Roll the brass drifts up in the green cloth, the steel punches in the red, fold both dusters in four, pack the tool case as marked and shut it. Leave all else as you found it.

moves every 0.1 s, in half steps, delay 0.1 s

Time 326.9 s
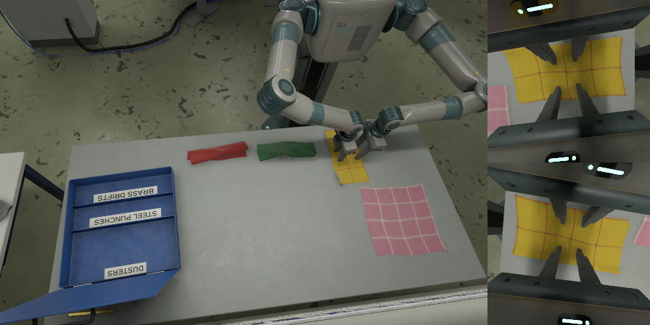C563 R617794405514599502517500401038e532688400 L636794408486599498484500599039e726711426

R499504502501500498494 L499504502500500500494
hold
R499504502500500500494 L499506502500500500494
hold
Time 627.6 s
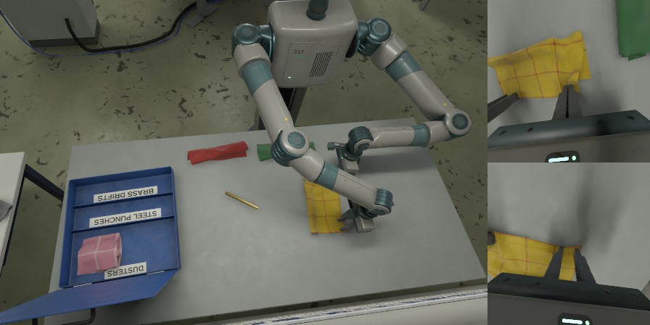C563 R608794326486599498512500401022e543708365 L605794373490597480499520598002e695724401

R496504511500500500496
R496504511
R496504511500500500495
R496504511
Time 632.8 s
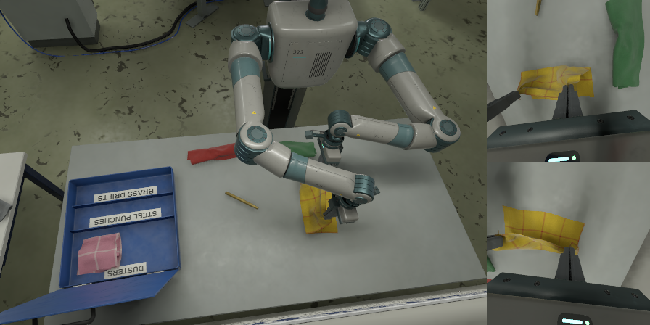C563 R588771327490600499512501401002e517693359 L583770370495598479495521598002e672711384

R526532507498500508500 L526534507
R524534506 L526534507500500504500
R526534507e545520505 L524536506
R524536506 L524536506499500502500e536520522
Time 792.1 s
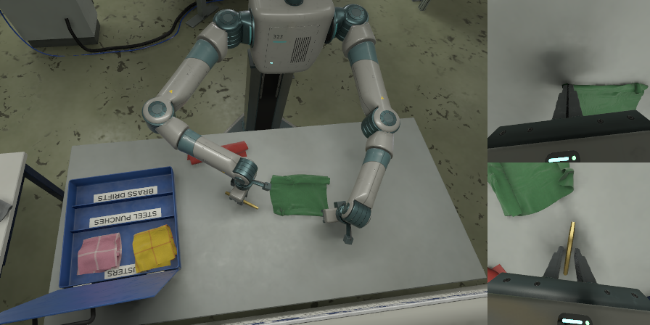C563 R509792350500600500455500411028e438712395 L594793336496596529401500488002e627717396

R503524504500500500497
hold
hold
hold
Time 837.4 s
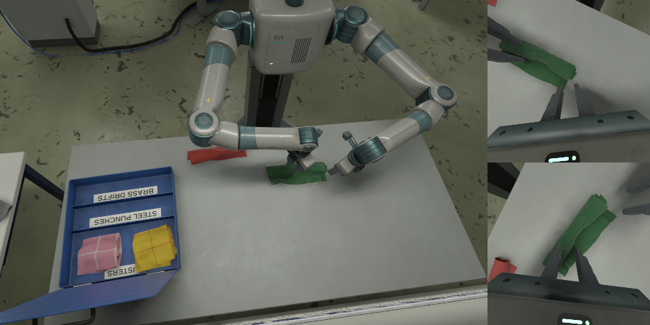C563 R559781381501600509562507422034e474707381 L601778378487597520580499560026e677710417

R462498479506456497500e475496504 L479508497496550500500
R463500480506456497500 L480510495496550500500
R469502482506454497500 L481510496497542501500
R473504487506452497497 L485510498497532501500
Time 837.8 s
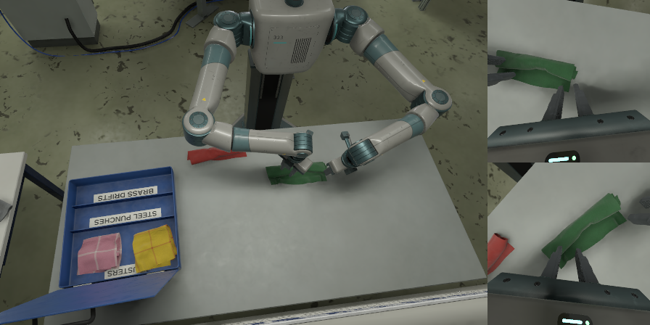C563 R554781377499599513579508439034e470707382 L598780378492598520593500537026e672711413

R480508491507452495500 L487512499500522500500
R483510493508452493500 L488512500502516501500
R485512494508452493500 L490514501502512501500
R485512494508452493500 L491514500502510501500
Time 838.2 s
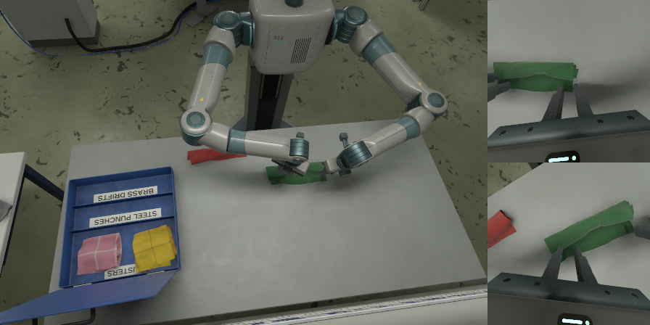C563 R550783376498599516592508461031e469709383 L596782377495598521597500525026e669713411

R485514494508452493500 L493514501502510501500e486506492
R487514495508450493497 L493514501502510501500e484506491
R487514495508450493500 L493514501504510500500e483504490
R487514495508450493497 L492514502504510500500
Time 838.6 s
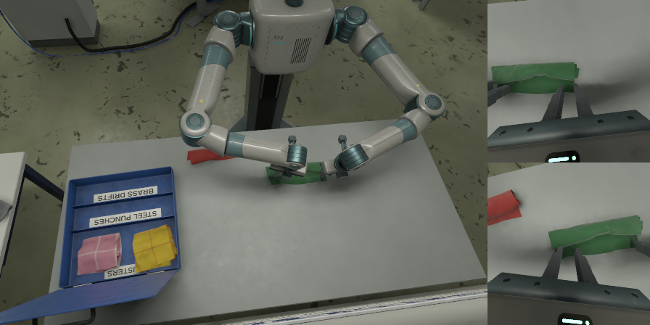C563 R548785374497598520599506486028e468711383 L595784377495597523598500520026e667713410

R487514495508452493500 L493516501504510500500
R485514494507452492500 L492516502502510501500
R487512495506456494500 L495514502502510501500
R489510496506464494500 L496510503
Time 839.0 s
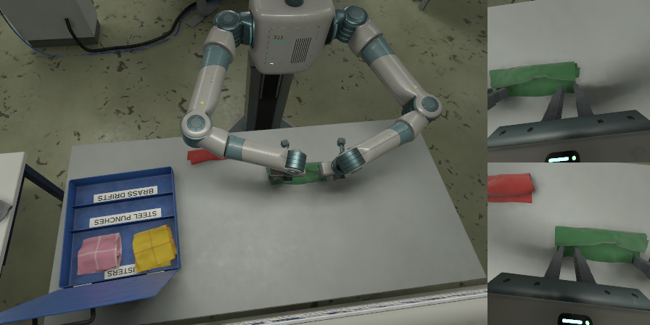C563 R546787373495597524599502512026e469713383 L594787377496597525599500515026e665715409

R492506498504476497500 L496506503
L499504502500502500500
R499500502500494500500
L499500502
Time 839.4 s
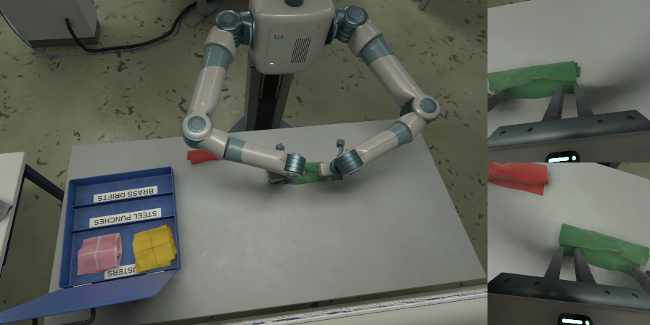C563 R545789372493597525597500525026e469713383 L593788377497597526599500512026e664715409

hold
R499498502
hold
R499510502 L499510502
R500530504 L501532503
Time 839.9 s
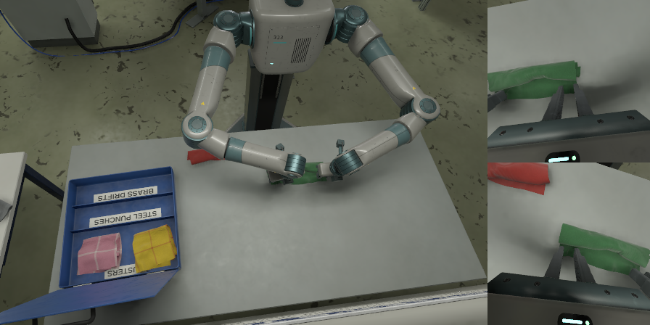C563 R545789372493597525597500526026e469714383 L593788377497597526599500512026e664715409

R500538504501498498500e506518501 L502540501
Re503516502
R499514502
R498504503500500500500
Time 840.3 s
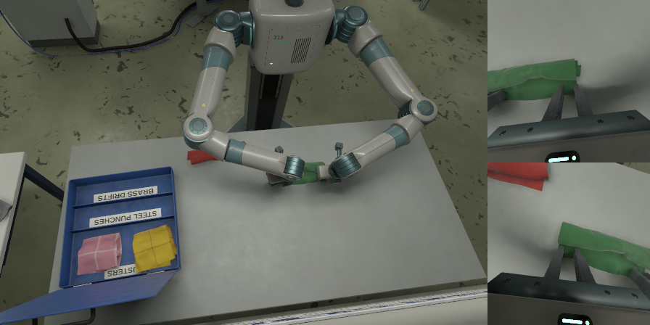C563 R545794373494597525596499526026e470716383 L593793377497597526599500512026e664718409

hold
hold
hold
R499502502 L499502502
R501506503 L498506503
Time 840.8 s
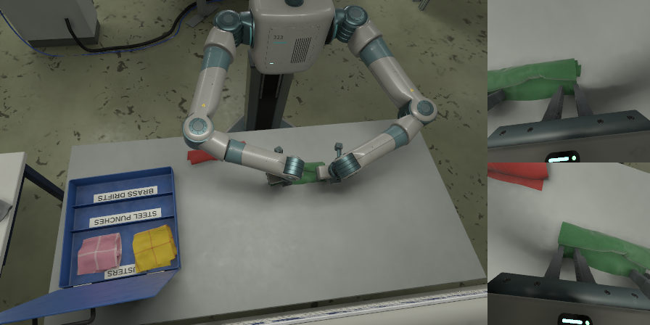C563 R545794373493597525597500526026e470716383 L593794377497597526599500512026e664718409

R500510504 L500510504
R500510504 L500510504
L500510504
R498508503500500500496 L500510504500500500496
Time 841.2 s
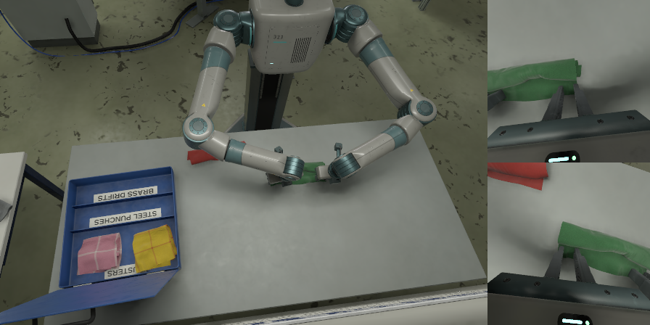C563 R545794373493597525597500526026e470716383 L593794377497597525599500512026e664719409

R501506503 L498508503
R503506504500500500495 L496506503500500500495
L495506502
R504504505500500500495 L495504502501500498496
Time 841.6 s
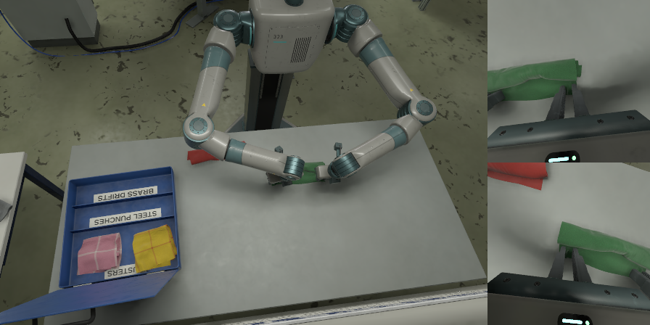C563 R545794373493597525597500526017e470716383 L593794377497597525599500512017e664719409

R505504503 L493504501
R507504504502500501487 L493504501500500500487
R509504505 L490504501
R510504506 L488504500
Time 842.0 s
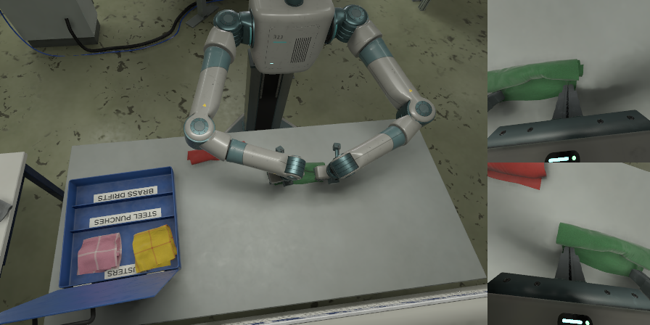C563 R546794373493597525597500526002e471717383 L592794377497597525599500512002e663719409

R512504507 L488504500
hold
L495504502
hold
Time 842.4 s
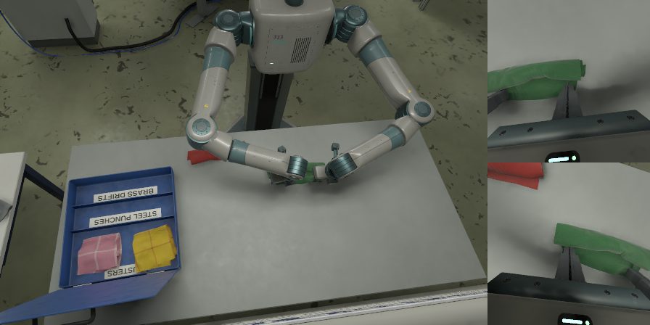C563 R548794374493597525597500526002e473717383 L590794377497597525599500512002e662719408

hold
R501494503493502496500 L498494503494502499500
R500484504485504494500 L499484506486502497500
R500472509473506492500 L498472512474500497500
R498462515464506491500 L498462520463500496500
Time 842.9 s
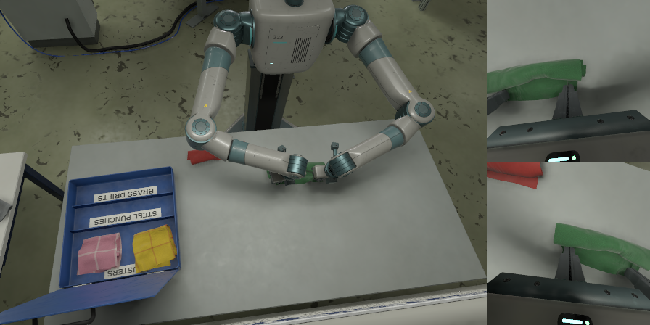C563 R548794373495598521597500525002e470716383 L590794377498598522599500512002e663718409

R498460524457508490500 L496460528457500494500
R497462530456506489500 L495464534455500495500
R497468535456506489500 L495468538455500495500
R495474538456506489500 L494474543455500495500
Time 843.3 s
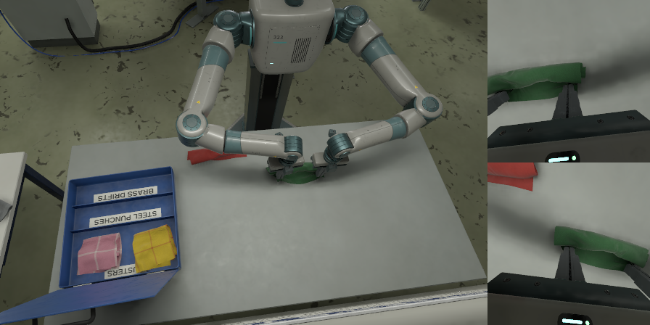C563 R548788377500600499598500521002e463711384 L590788380500600500599500512002e669714412

R496482544455506491500 L494482547455500495500
R496488548455506491500 L492488551453500494500
R494496552455508491500 L493496553453500494500
R493504553455508491500 L492502555455500495500
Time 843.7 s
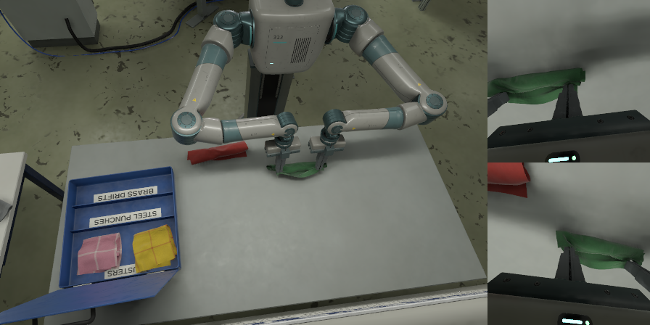C563 R547785383504597476598500518002e461712385 L589786387503597475599500512002e671715413

R494508547461506492500 L493506549462500495500
R496508539469504494500 L494508540470500497500
R500504525 L494506527480500498500
R498502515489502499500
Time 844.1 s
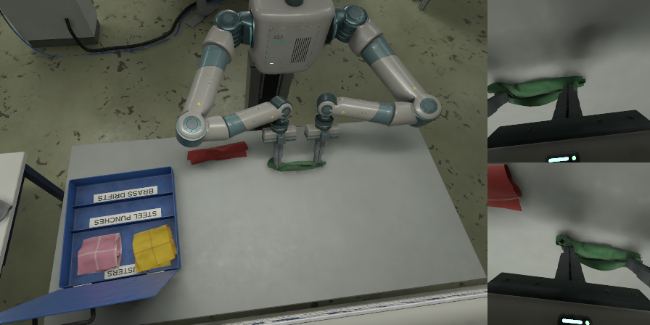C563 R546786389507590456599499515002e465717384 L588787394505590456599500512002e668720412

R501500507496502500500 L498500508
hold
hold
hold
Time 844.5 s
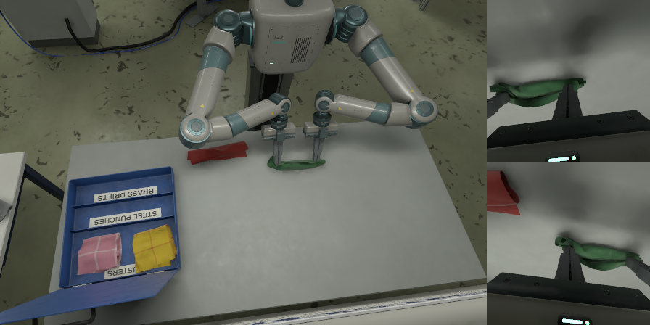C563 R546787390507588454599499514002e467718384 L588787395505588454599500512002e667721412

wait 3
L501500503
hold
hold
R498510512488502498500 L499508513488500498500
R495520520479504497500 L498516524479500497500
R496520523479504497500 L497516526477500496500
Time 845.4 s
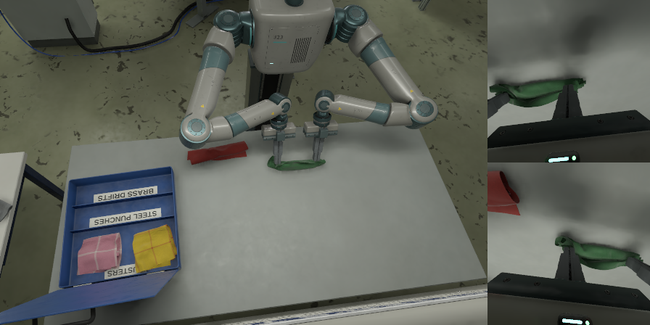C563 R546787391507587452599500514002e468720384 L588788396506587452599500512002e666723412

R497512517485504498500
hold
hold
hold
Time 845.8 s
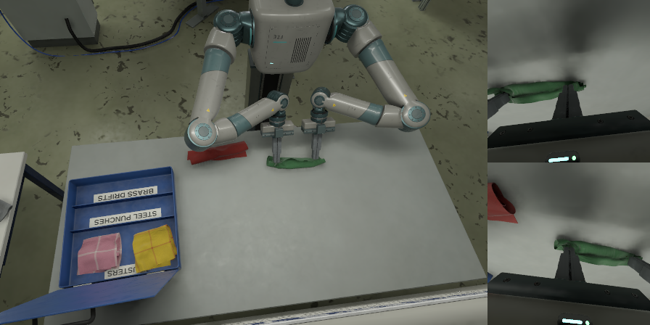C563 R546790393507583445599500512002e471724385 L588789398507583445599500512002e664727411

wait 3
R501498503
hold
hold
R499504513 L495506509502500501500
R499510522502500501500 L494512515503500502500
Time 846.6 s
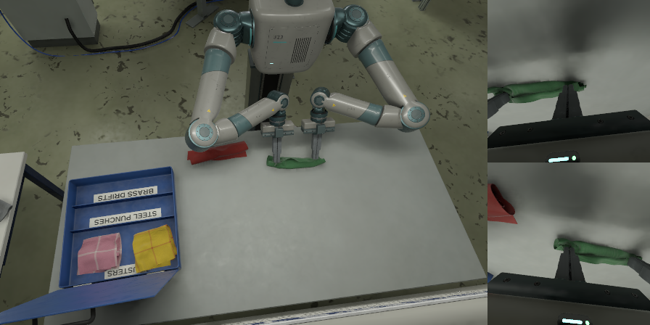C563 R546790393507583445599500512002e471724385 L588789398507583445599500512002e663727411

R499510522 L494512515
hold
R500502509502500501500
hold
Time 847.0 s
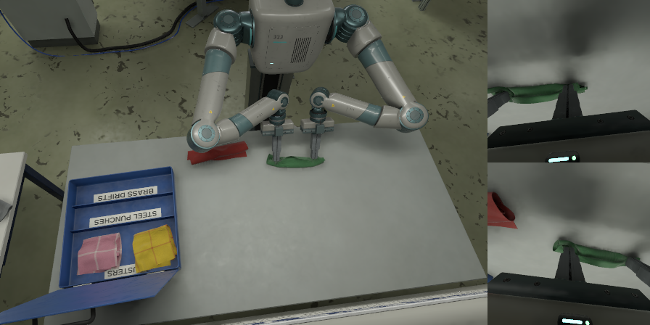C563 R546791396507583445599500512002e473726385 L587791400506584446599500512002e663728412

hold
R499500502
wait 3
R499500502
hold
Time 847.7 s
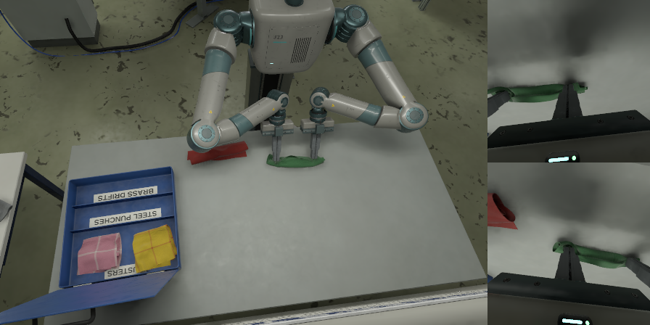C563 R546792396507584446599500512002e473726385 L587791400506584446599500512002e663728412

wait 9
R499498502500500500510 L499500502500500500510
hold
hold
hold
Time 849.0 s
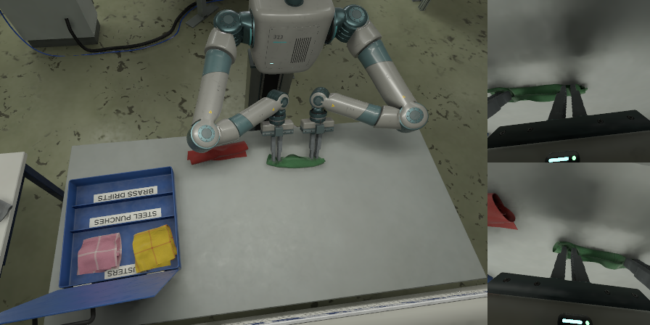C563 R546792396507584446599500512012e473726385 L587791400506584446599500512012e663728412

hold
hold
R497496514506500501503 L501498503500500500503
R489488535521500503500
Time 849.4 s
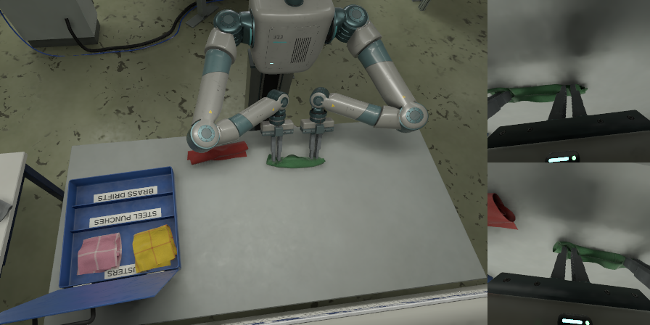C563 R546791396507584446599500512012e473726385 L587791400506584446599500512012e663728412

R488484546529500502500
R490486538
L498498503
R497496510
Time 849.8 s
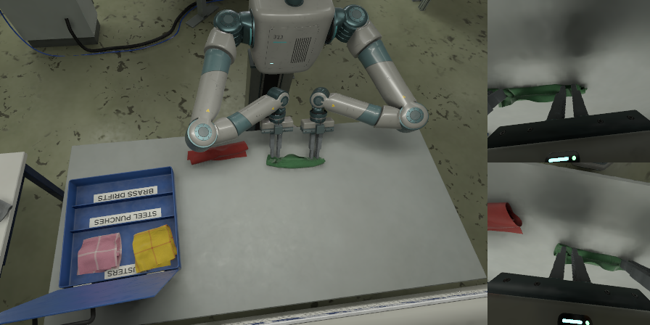C563 R544790401506590456599500512015e470724385 L587791400506584446599500512015e663728412

hold
L499498502
hold
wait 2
R499496502503502502510 L499498506507500499510
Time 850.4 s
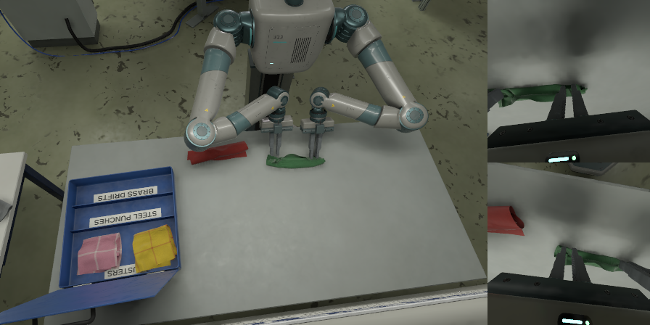C563 R544790402506590457599500512015e470724385 L587791400506584446599500512015e663728412

R502492501508502502500 L500498512515500502500
R501488498514502503491 L501494519526500503500
R502484497519500504490 L501490523535500503490
R503476490526500503500 L502476522541500505500
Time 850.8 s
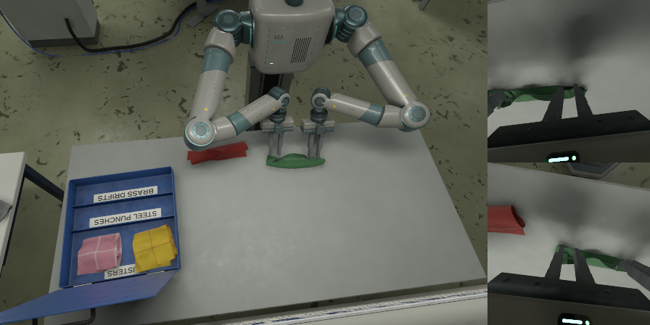C563 R544788402504593462599501512015e469722384 L587791402506589455599500512015e665726412

R503468483530500503500 L502458517543500506500
R505458475535500503500 L504444514544500507500
R504456472537500504500 L504436509544500507500
R505458475533500502500 L503440506538500505500
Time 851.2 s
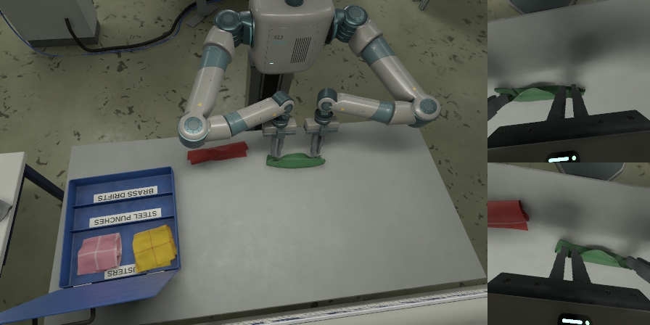C563 R545784398502598478599501512015e464714384 L588784404503597476599499512015e670716413

R504466481527500501500 L502450505529500505500
L502468505519500504500
hold
R500494500
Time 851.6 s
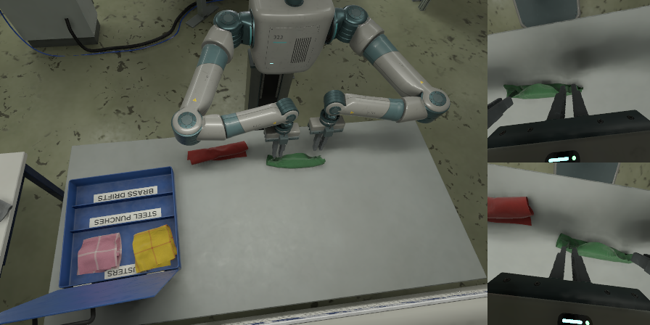C563 R545780396501599490599500512015e462711385 L589778404501599489599500512015e672711413

L499496502
hold
hold
hold
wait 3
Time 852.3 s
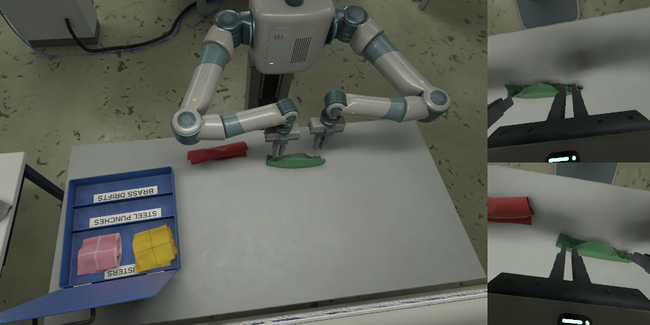C563 R545779395501599490599500512015e462711385 L588778404501599490599500512015e672711413

R501498503
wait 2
R489498503500508500503 L496498500500492500503
R475498504500516500509 L492500498502482501509
R457498508503528499500 L487500495502470501500
R442498509503536499505e445496517 L483500493502462501505
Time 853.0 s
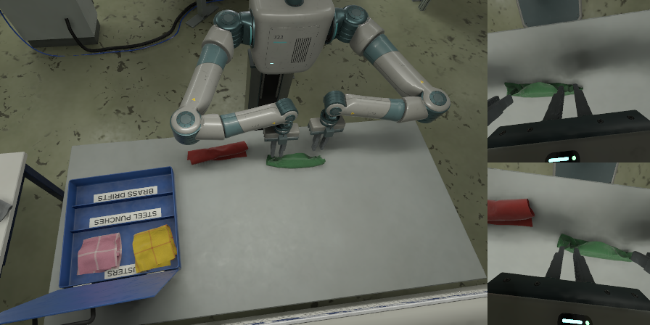C563 R543779396500599490600500505024e459711385 L588778404501600490598500519024e671711413

R435498510504540497500 L482500492502456501500e477502485
R431498509503544499505 L480500491501452503506
R430498511503544499500 L480500491501452503500
R430498511503546499506 L480502491503452504505
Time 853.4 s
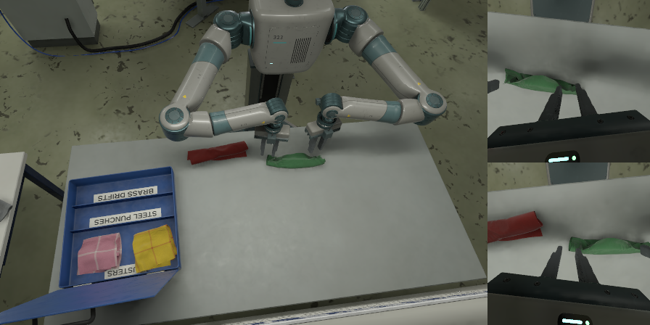C563 R532779397499600492599499484034e450710389 L585778402503600492591501541035e667712410

R430498511503546499500 L480502491503450504500
R431498509503544499505 L480502491503450504505
R431498509503544499500 L478500490501450503500
R430498511504544497506 L480500491501452503506
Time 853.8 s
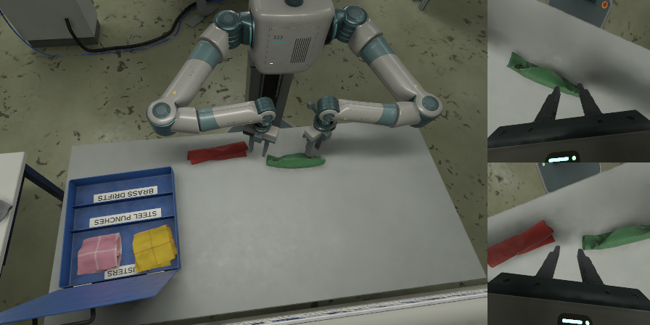C563 R522779398499600493592499461045e439711394 L582779400503600494577502564045e664713409

R430498511504546497500 L480500491501452503500
R430498511503546499505 L480502491503452504505
R431498509503546499500 L480502491503452504500
R431498509503544499506 L480502491503450504506
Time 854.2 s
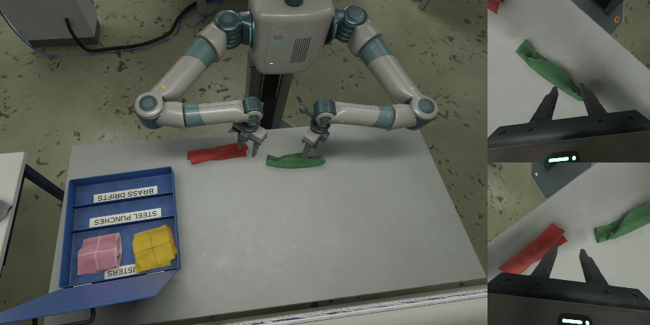C563 R511779399498600495580498440056e428711402 L578779399503600496559502581056e661715407

R432498510503544499500 L480500491501450503500
R432498510503544499505 L480500491502450501505
R432498510503544499500 L480500491502452501500
R432498510503546499505 L481502489503452504506
